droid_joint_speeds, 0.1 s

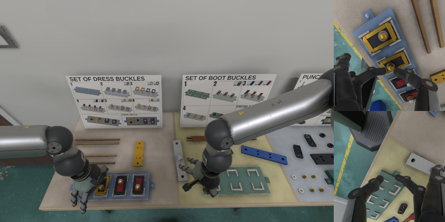R joints 89 34 -118 135 -69 -20 155, 314 -145 81, 0 1 -100, 84 54 1, 25, tips 0 -22 145, 23 97 134, 0 21 147, -23 100 131. L joints 87 57 -120 130 -64 -23 -56, 339 260 52, 2 0 -100, 82 -57 1, 14, tips 0 18 129, 23 -89 139, 0 -14 131, -23 -87 141. Torso joints 795. Base. Head -3 49. Camera 133 -4 719, 66 -3 -75, -5 -100 0

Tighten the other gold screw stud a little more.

[0.00, 0.01, 0.00, 0.00, 0.00, 0.00, -0.01, 0.80, 0.000, 0.000, 0.000, 0.000, 0.000, 0.000, 0.000, 0.000, 0.000, 0.000, 0.000, 0.000, -0.02, 0.38, 0.12, -0.19, -0.02, 0.13, 0.89, 0.86, 0.000, -0.013, 0.000, 0.000, -0.023, -0.017, 0.000, 0.000, 0.000, 0.000, -0.030, -0.027, 0.001, 0.000, 0.000, 0.00, 0.00, 0.00]
